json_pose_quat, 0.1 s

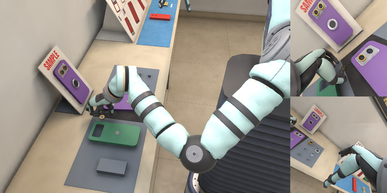R 407 -34 272, 0 0 -100, 100 0 0, 81, tips 13 -10 103, 18 89 104, 3 89 105. L 549 310 14, -1 0 -100, -95 -31 1, 13, tips 14 -21 90, 14 -57 91, 5 -37 62. Camera 209 797 660, 25 -67 -70, -94 -35 0
{"right": {"position": [0.407, -0.034, 0.272], "rotation": [0.001, 0.707, 0.707, 0.000], "gripper": 0.081, "thumb": [0.013, -0.010, 0.103], "index": [0.018, 0.089, 0.104], "middle": [0.003, 0.089, 0.105]}, "left": {"position": [0.549, 0.310, 0.014], "rotation": [0.004, 0.808, -0.589, -0.001], "gripper": 0.013, "thumb": [0.014, -0.021, 0.090], "index": [0.014, -0.057, 0.091], "middle": [0.005, -0.037, 0.062]}}

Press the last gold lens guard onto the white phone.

{"left": {"position": [0.549, 0.309, 0.000]}}
